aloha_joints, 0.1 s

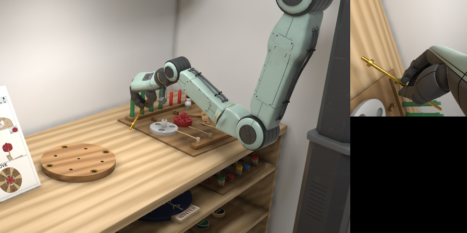R joints -2 5 108 -8 -59 -32, 670 -16 112, 36 -44 -82, 89 43 15, 3, tips 20 46 148, 31 68 150, 9 67 149, -14 52 68. Torso joints 718. Base. Camera -594 1101 726, 66 -66 -36, -69 -72 7
[-0.040, 0.095, 1.888, -0.147, -1.022, -0.561, 0.02, 0.020, 0.046, 0.148, 0.031, 0.068, 0.150, 0.009, 0.067, 0.149, -0.014, 0.052, 0.068, 0.718, 0.000, 0.000, 0.000]

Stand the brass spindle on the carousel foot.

[-0.204, 0.052, 1.940, -0.297, -1.005, -0.512, 0.00, 0.022, 0.061, 0.142, 0.029, 0.061, 0.147, 0.008, 0.061, 0.146, -0.014, 0.051, 0.068, 0.718, 0.000, 0.000, 0.000]
